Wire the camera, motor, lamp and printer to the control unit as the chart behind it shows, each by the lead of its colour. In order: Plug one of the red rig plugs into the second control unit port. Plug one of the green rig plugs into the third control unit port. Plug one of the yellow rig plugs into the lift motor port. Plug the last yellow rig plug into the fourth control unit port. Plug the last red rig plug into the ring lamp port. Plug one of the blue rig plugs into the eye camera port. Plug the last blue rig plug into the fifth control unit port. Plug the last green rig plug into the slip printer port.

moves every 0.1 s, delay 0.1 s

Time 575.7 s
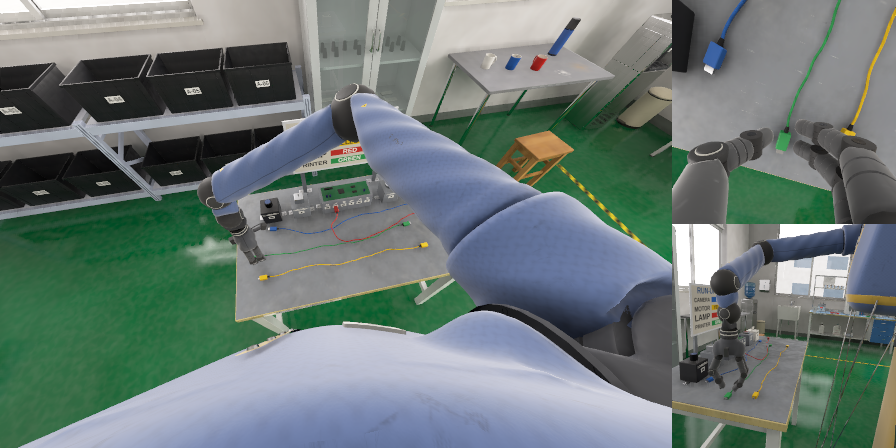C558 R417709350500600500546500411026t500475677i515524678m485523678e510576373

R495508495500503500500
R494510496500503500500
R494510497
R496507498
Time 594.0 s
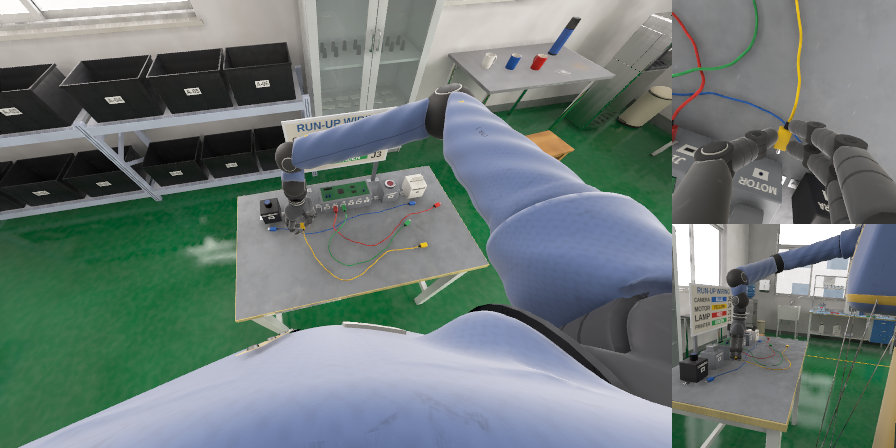C558 R463702377497600504415499448012t500481676i515515678m485514678e566579380

R496510518i500495499
R497504515i500496499
R497501510t500504499m500496499
R498499506
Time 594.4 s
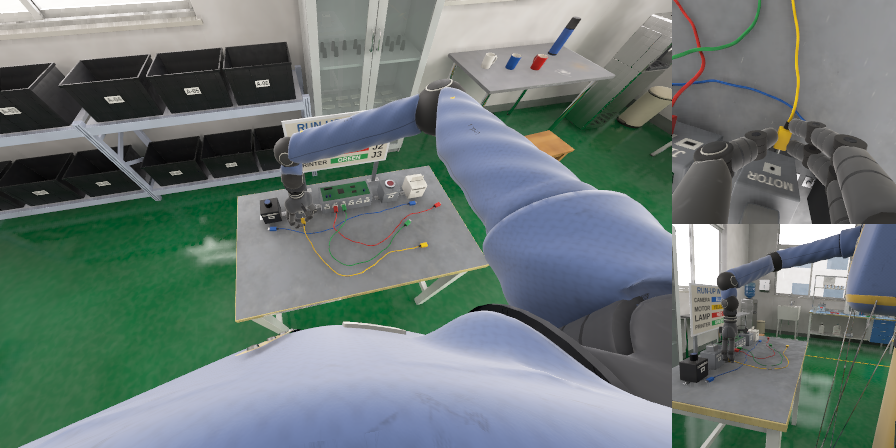C558 R463706387500600500412500453012t500481676i515515678m485515678e561577380

R498499504
R498499503
R498499501
hold
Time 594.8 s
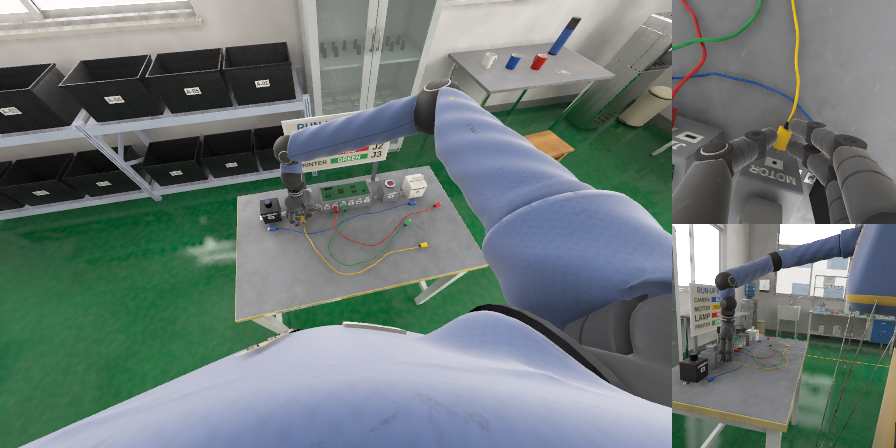C558 R462706389500600500412500453012t500480677i515515678m485514678e560577380

hold
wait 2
R499498500500501500500t500508497i500494498m500494498
R498498502500502500500
R498499502500502500500t500508497i500493498
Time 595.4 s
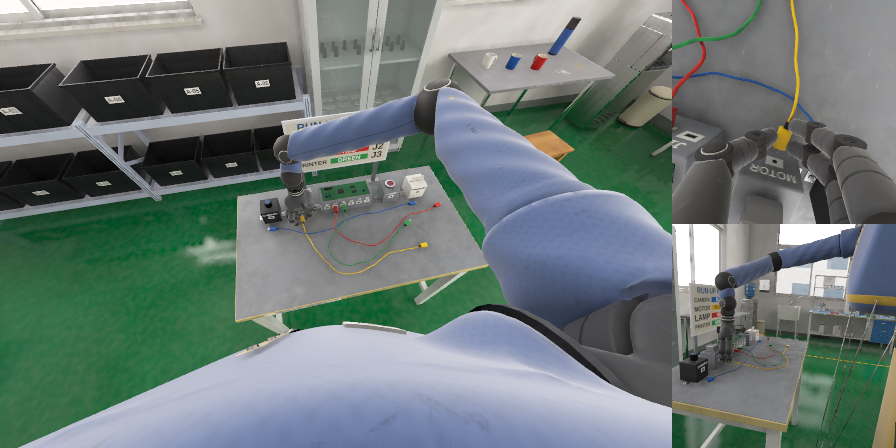C558 R462706389500600500411500454012t500481676i515515678m485514678e560577380

R497499502500503500500t500508497i500493497
R497498502500503500500
R497498503500502500500
R498499503500502500500
